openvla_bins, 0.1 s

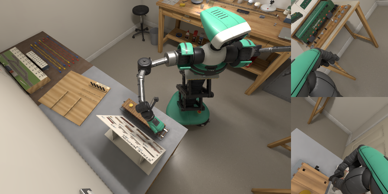R 83 206 877, 5 54 84, 77 52 -38, 0, tips 16 37 124, 17 56 126, 6 45 63, -10 43 56, -22 41 51. L 1032 -116 961, 5 54 84, -44 -74 51, 96, tips 15 12 123, 21 -106 124, 4 -106 125, -13 -107 122, -28 -104 102. Base. Camera 1826, -5 -55 -84

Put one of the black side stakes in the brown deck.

127 128 130 127 129 127 0 128 128 128 128 128 128 128 128 128 128 128 128 128 128 128 128 128 128 128 128 128 255 128 128 128 128 128 128 128 128 128 128 128 128 128 128 128 128 128 128
